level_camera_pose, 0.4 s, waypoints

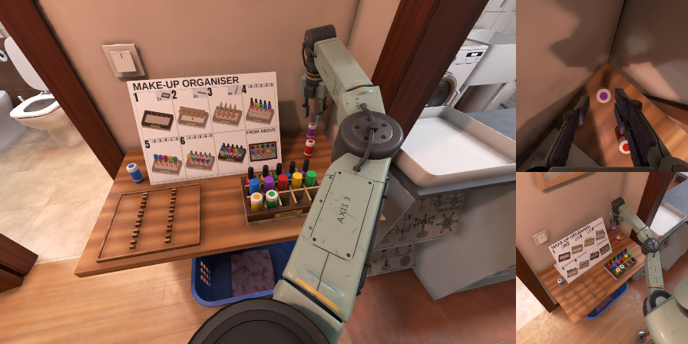R 201 370 682, 15 97 19, 78 0 -62, 41. Base. Camera 477, 0 70 72, 100 0 0
R550592421515597519578500438041 B500500500

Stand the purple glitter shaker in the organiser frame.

R551596423516597520578500437041
